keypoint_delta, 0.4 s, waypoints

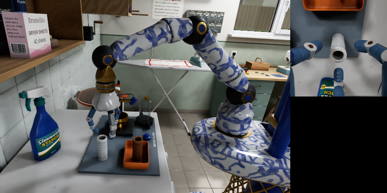R -111 366 560, 1 100 -1, -49 0 -87, 58, tips 0 -37 147, 32 19 147, -32 18 146. Base. Camera 500, 2 38 92, 100 -6 0

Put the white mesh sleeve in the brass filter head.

R477501502500502502496500494t500501500i500500500m501499500
